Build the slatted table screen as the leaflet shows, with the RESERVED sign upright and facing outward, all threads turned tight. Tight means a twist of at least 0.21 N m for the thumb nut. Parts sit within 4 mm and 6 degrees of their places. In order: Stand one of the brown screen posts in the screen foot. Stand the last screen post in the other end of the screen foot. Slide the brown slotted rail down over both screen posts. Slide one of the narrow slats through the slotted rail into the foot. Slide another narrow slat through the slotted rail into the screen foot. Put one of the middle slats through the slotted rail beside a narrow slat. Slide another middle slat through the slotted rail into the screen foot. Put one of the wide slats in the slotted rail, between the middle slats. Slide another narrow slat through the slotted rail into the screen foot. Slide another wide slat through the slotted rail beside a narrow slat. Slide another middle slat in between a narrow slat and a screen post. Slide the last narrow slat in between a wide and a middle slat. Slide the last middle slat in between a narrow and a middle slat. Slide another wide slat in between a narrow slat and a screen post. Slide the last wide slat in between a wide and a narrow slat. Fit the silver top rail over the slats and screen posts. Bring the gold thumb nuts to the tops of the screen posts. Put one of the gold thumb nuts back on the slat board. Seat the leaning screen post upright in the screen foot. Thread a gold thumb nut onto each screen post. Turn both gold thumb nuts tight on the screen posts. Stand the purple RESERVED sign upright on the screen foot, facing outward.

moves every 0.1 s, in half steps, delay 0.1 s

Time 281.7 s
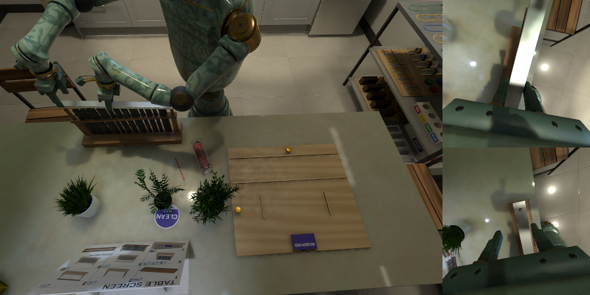C562 R340680398488599500493500600060e365619468 L377693404471596497493500600030e460661387

L500484503501494493500
L502484504501496493500
L500484503501496493500
L502484501502496494500
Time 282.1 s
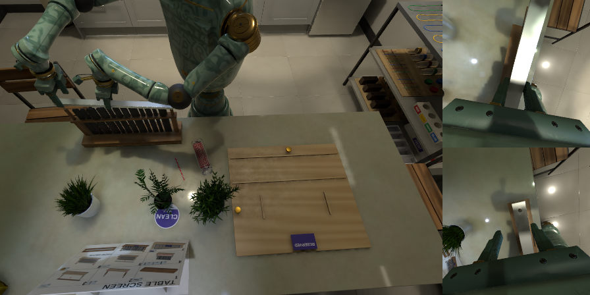C562 R340680398488599500493500600060e365619468 L377690404475597497493501600030e458658387

L502488501502496494500
L502492501
hold
hold
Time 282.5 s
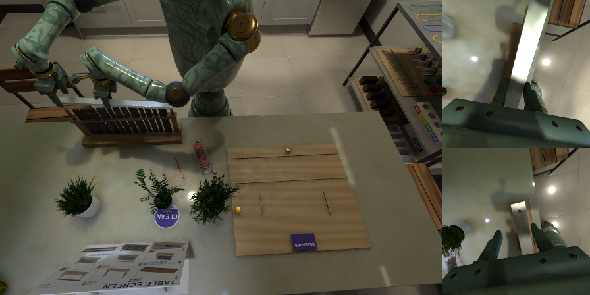C562 R340680398488599500493500600060e365619468 L377689403479598498493501600030e457656387

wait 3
L502496504501494498500
L502500504503494497500
L500504503502496494500
L500508503501496493500
L500508503501494493500
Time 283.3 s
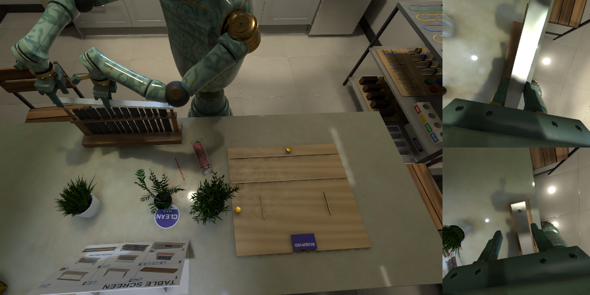C562 R340680398488599500493500600060e365619468 L377690403480598498493500600030e456656388

L503510503501494493500
L503508503502496494500
L502506501502496494500
L500502503
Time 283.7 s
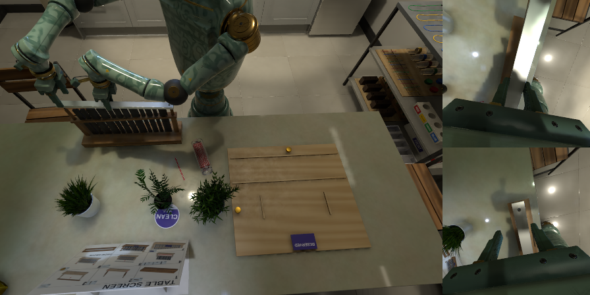C562 R340680398488599500493500600060e365619468 L377693403485599498493500600030e455655390

hold
hold
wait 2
L502498501
L502500501
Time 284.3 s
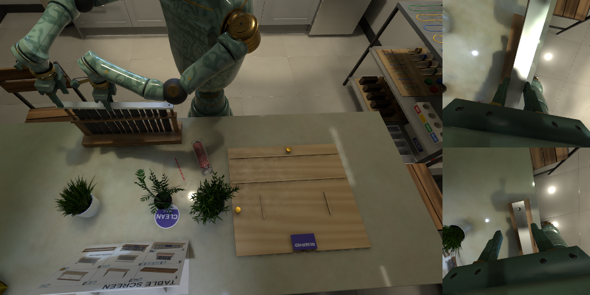C562 R340680398488599500493500600060e365619468 L377693403486599499493500600030e455655390

L502502501500496497500
L500504503501496496500
L502506501501496496500
L503506503501496496500
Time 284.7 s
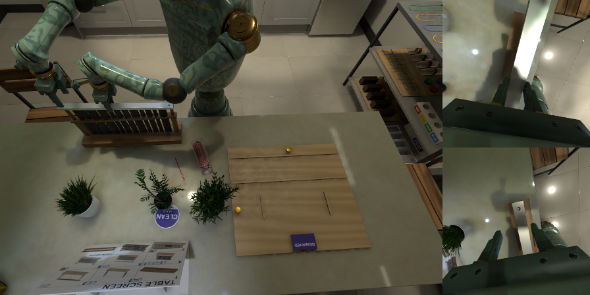C562 R340680398488599500493500600060e365619468 L377695403488599499493500600030e454655391

L502506501501496496500
L502504501500496497500
hold
L502498504500496497500
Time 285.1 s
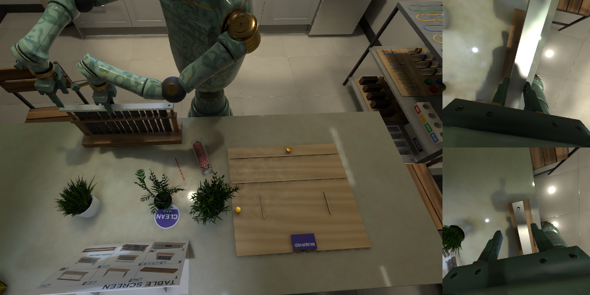C562 R340680398488599499493500600060e365619468 L377696403490600499493500600030e453655392

hold
hold
L502498501
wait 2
L502502501500496500522
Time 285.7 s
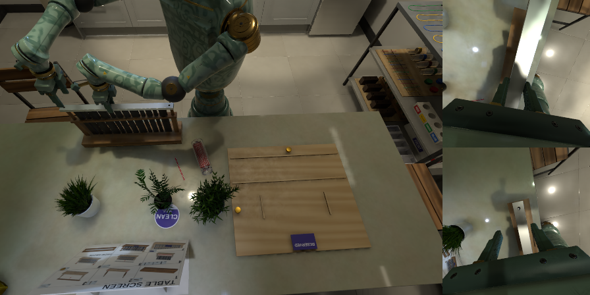C562 R340680398488599500493500600060e365620468 L377696403491600499493500600030e453655392

hold
hold
hold
L500498500
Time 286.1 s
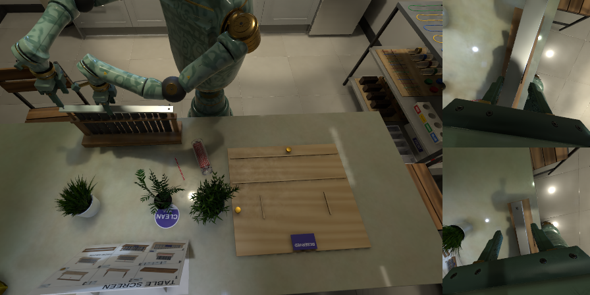C562 R340680398488599499493500600060e365619469 L377697403491600499492500600052e453655392

L502496501
L504490501
L507480501
L523472501500500497500
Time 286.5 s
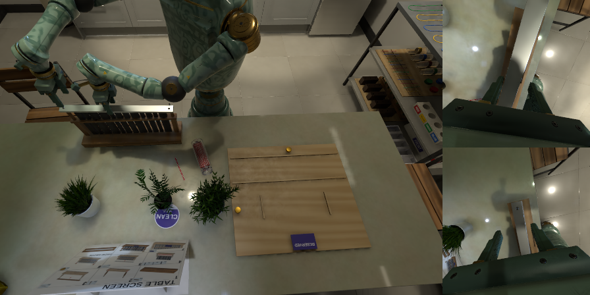C562 R340680398488599499493500600060e365620468 L377696404491600499491500600052e453655392

L547472503501500493500
L574478505502500491500
L597486506502500488500
L611494508502502486500
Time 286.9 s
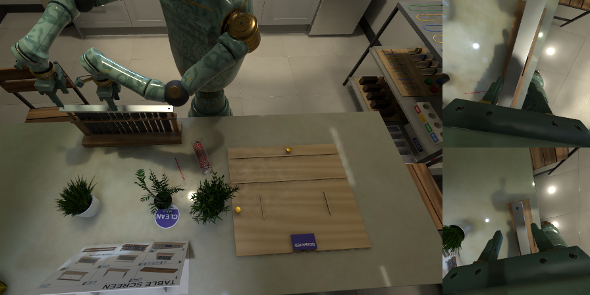C562 R340680398488599499493500600060e365620468 L386691404494600499491500600052e458655385

L614498508503502484500e557490438
L614498508503502484500e556486443
Re500492500 L614498508503500484500e556478446
L601496507503500484500e550476456
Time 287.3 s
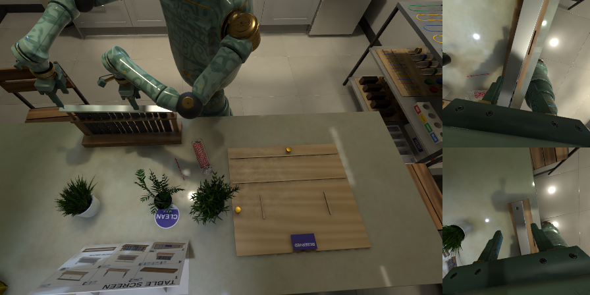C562 R340680398488599499493500600060e365620468 L410690405503600500493500600052e470654372

L581496506503500487500e539480470
L556498505502500488500e525486479
L530500502
hold
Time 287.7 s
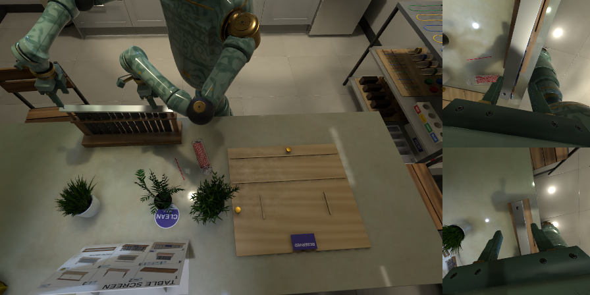C562 R340680398488599500493500600060e365618468 L427689406511599501492500600052e479650364

L504498501
hold
hold
hold
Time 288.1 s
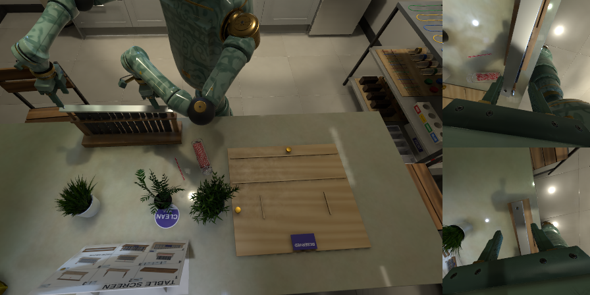C562 R340680398488599499493500600060e365618468 L429689406512599501493500600052e480649364

L500502497507502501500
L502506491514504502500
L506514484526506501500
L508518481533506502500
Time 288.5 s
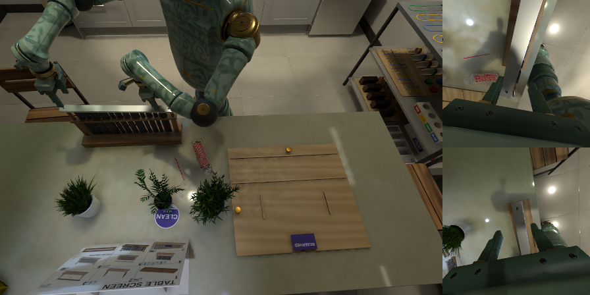C562 R340680398488599499493500600060e365618468 L429690405512599508495492600052e482652364

L506524487528504500500
L505526494518504500500
L503524503507502501500
L500520506502500501500e507526511
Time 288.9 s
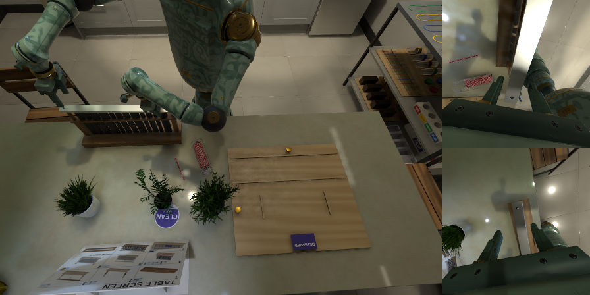C562 R340680398488599499493500600060e365618468 L430695403512596526498474597052e489660364

L500512506
L502504501500500500460
L500500500500500500460
L500500500500500500460
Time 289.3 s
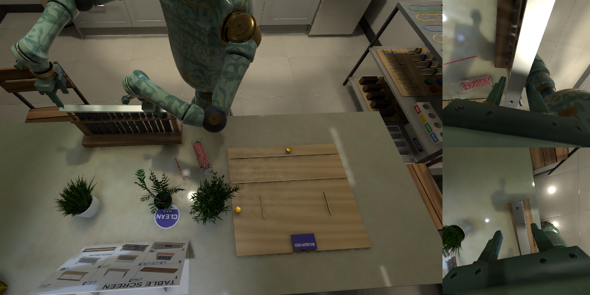C562 R340680398488599499493500600060e365618468 L430697403512596526498474596031e490664366

L502500501500500500490
L500500500500500500490
L500500500500500500490
hold
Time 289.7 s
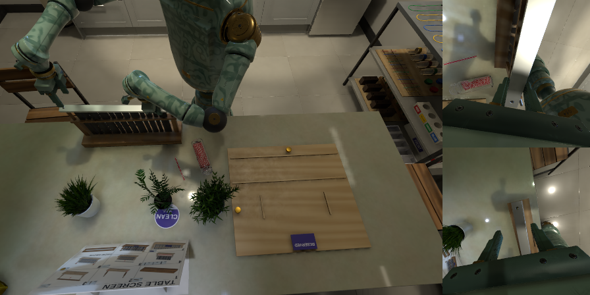C562 R340680398488599499493500600060e365619468 L430697403512596527498473596030e490664366

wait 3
L502498501496500499500
L502494501491500498500
L500488500484500497500
L500482500478500495500
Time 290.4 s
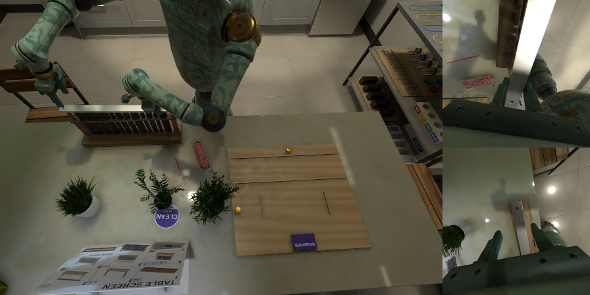C562 R340680398488599500493500600060e365619468 L430697403513597522498478598030e489662366

L500478500475500495500
L502478501475500495500
L502482501483500496500
L500486506488500498500
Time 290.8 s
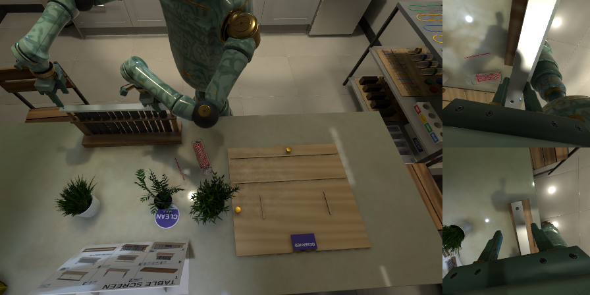C562 R340680398488599500493500600060e365619468 L430693403517598505497496600030e483653364

L500492513493498499500
L500494516497496500500
L501498517
L500498513502498501500
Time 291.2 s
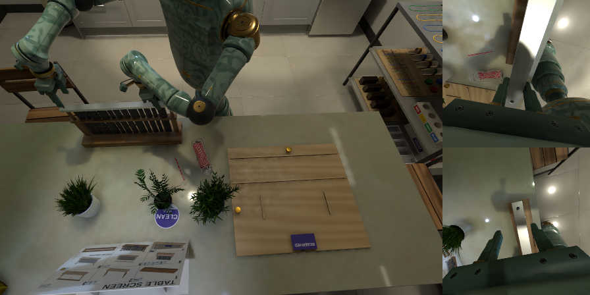C562 R340680398488599500493500600060e365619468 L430692405518598501495500600030e480649364

L501498508
hold
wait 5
L500496503
hold
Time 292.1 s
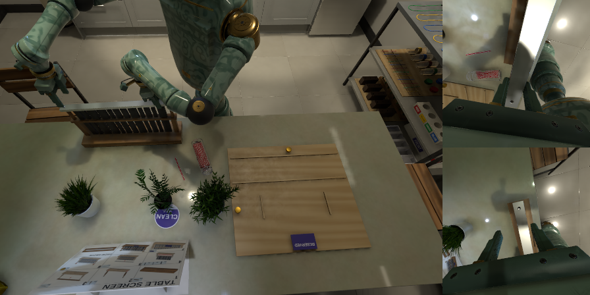C562 R340680398488599499493500600060e365619468 L430692407518598501494500600030e479650364

L500500503
L502502501e502512504
L502506501500500503500
L502512501499500504500
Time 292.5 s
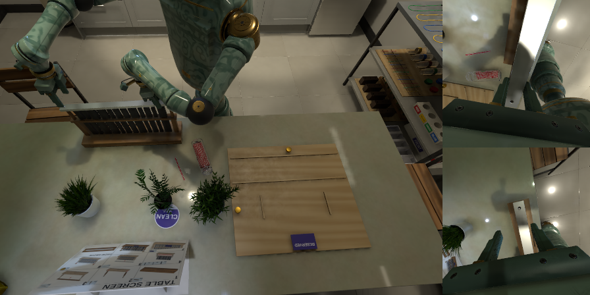C562 R340680398488599499493500600060e365618468 L430693407517598502494500600030e479651365

L502516501499500504500
L502514501499500504500
L502512501
L502510501
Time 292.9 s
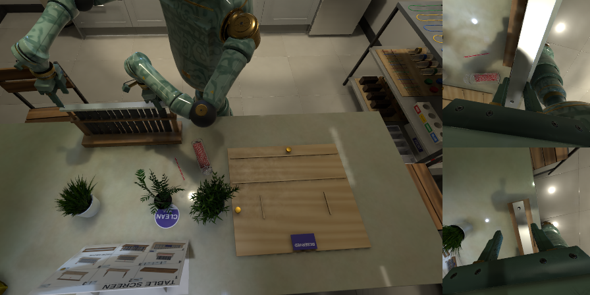C562 R340680398488599499493500600060e365619468 L430696407514599501494500600030e481655365

L500506500500500500500
hold
hold
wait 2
R500480500 L502504501500500500516
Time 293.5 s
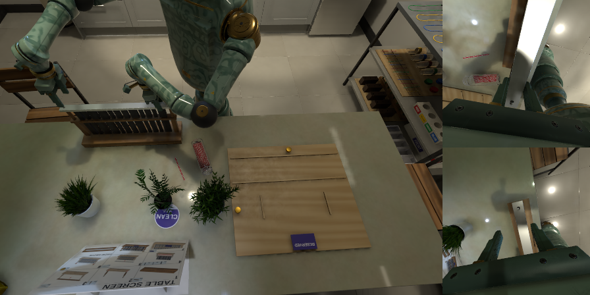C562 R340680398488599499493500600060e365619468 L430697407513599501494500600030e482656366

R502456501500500500479
R502422501 L502500501
R502398501 L502488501
R503402500 L502462501
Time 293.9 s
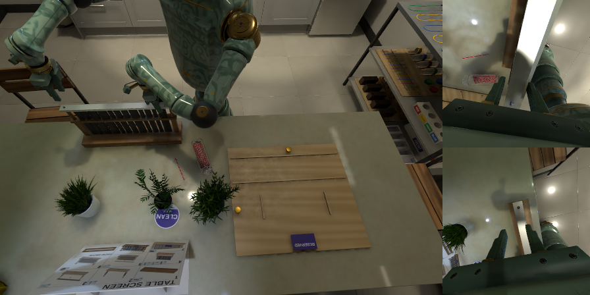C562 R340671398488599499493500600039e365614469 L430698407513599501494500600046e482656366

R502426501 L497438503499498502500
R502460501500500500500 L481422513497490503500e468434494
R502484501 L463416529498478506493e452430507
L437420549496464507500e432426524
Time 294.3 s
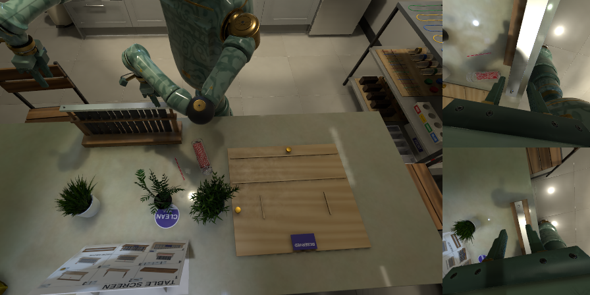C562 R340655398488599499493500600039e368607468 L429686408512599500491501600046e478646364

L422428565497454510500e421428541
L414432571498450512500e422432552
L419438565498452512500e435438555
L439452550499464510500e453454547
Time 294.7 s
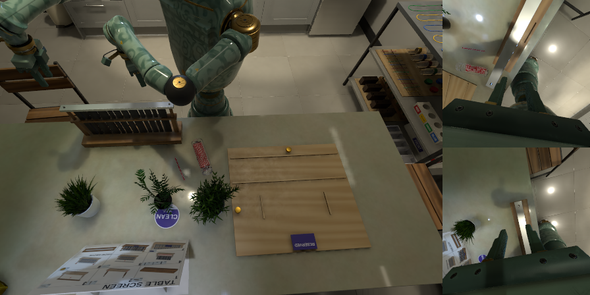C562 R340655398488599499493500600039e368607468 L413670420505600501461502592039e463630371

L460468535499476507500e471472531
L481486516500488506500
hold
L500498500
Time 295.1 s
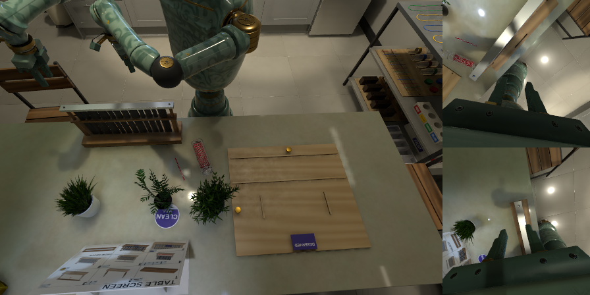C562 R340655398488599499493500600039e368607468 L404663428501600500443500582039e455623379

hold
L500500500
R500510500e496518499 L500510500e504472495
R500526500e488546498 L500524500e506452492
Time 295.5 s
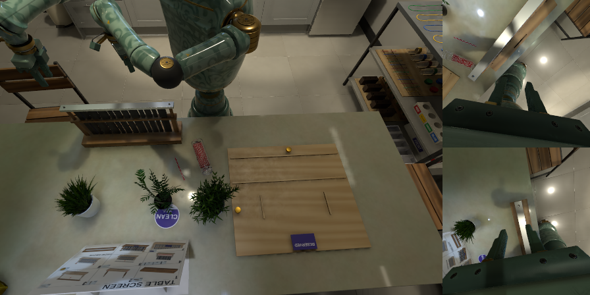C562 R340655398488599499493500600039e368607468 L404663428500600500443500582039e455623379

R500544500e483566499 L500540500e505458494
R500548500e483566499 L498546499501500498500e503478497
R499536502500500500500e487548500 L501532498e500494497
R500526500e488538498 L502524501e500500497
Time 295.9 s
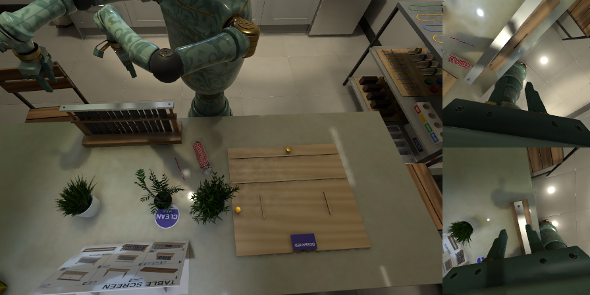C562 R340663398488599499493500600039e365619468 L404671428500600500443500582039e456616378

R502532501e486546498 L502532501e497506497
R502542501e483558499 L502542501e497510497
R500538500e486552498 L500538500e496512499
R502532501e486542498 L500530500e497510500
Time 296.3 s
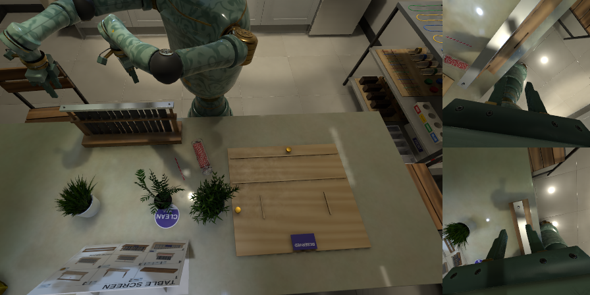C562 R340671398488599499493500600039e362629468 L404678428501600501443500582039e456617378

R503532503e486544498 L503532503e497510503
R503530503e486544498 L503532503e499504504
R502516501e488530498 L502518501e500494506
L502502501499502502500e503490505
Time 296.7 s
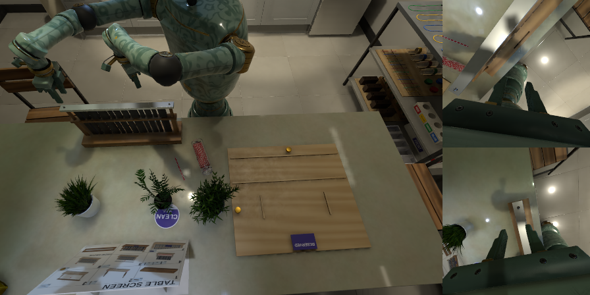C562 R340678398488599499493500600039e359639468 L404686428501600501443500582039e455619378

R503496503 Le502492504
L503498503500500500500
hold
R500502500 L500502500
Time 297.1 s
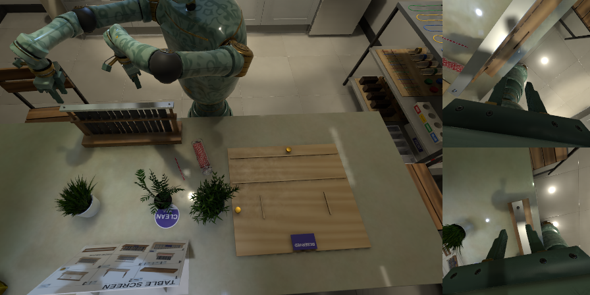C562 R340678398488599499493500600039e358640468 L404686428500600500444500583039e455617379

B499501503
B495506513
B489514527
B484520542
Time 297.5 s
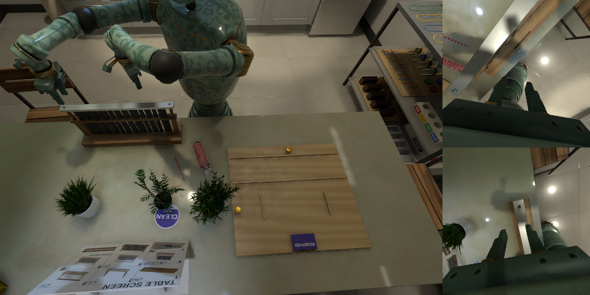C562 R342678396488599499491500600039e359640466 L405686427501600500442500582039e458617378

B479526554
B474530563
B471533570
B470534573
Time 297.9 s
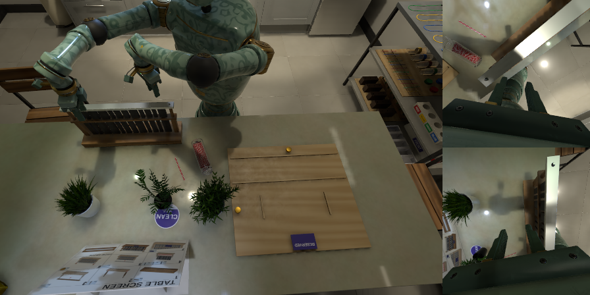C562 R370678375489599497476500597039e377640447 L428686415500600500431500572039e487617375

B470534574
B471533571
B475530563
B479525553
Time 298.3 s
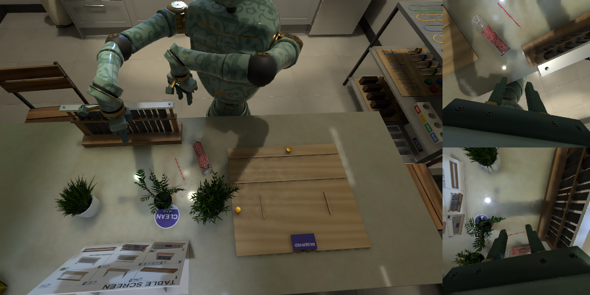C562 R415678354489599495456500590039e405640426 L463686406500600500417500555039e529617379

B483520542
B489514528
B495507514
B500505510
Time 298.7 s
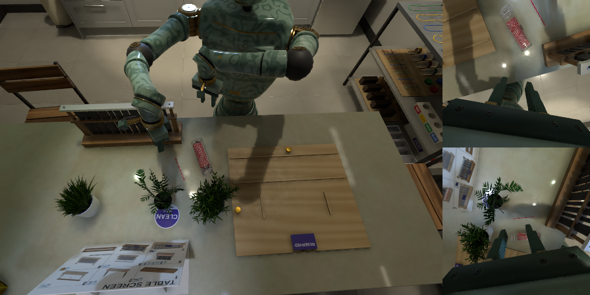C562 R443678346489599493445500584039e424640416 L484686404500600500410500545039e552617385

B504511518
B506521532
B508529546
B509537558
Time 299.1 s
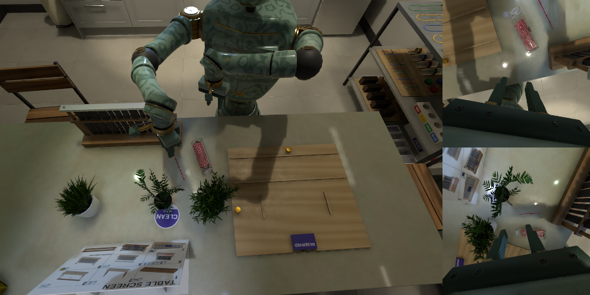C562 R454678339491599493440500580039e432640408 L492686399501600500408500539039e563617385

B510542567
B511544571
B511547575
B511546573
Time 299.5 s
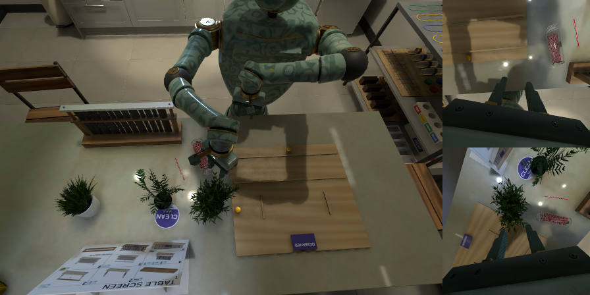C562 R500678320492599491426500568039e465640384 L525686387500600500402500521039e597617386

B510543569
B509538560
B508532550
B507524538
